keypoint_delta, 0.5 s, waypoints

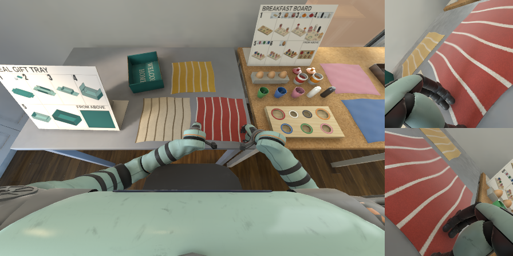R 252 587 236, -1 100 0, 4 0 100, 34, tips 13 16 104, 18 63 106, 4 63 105. L 22 590 247, 0 100 0, -5 0 -100, 34, tips 13 -16 104, 18 -63 105, 4 -63 105. Base. Head 0 60. Camera 1403, 0 90 43, 100 0 0

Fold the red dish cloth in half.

R500502500502499512501500489t501506500i500495500m500498500 L500504500502500517500500482t501484497i500510498m500505499
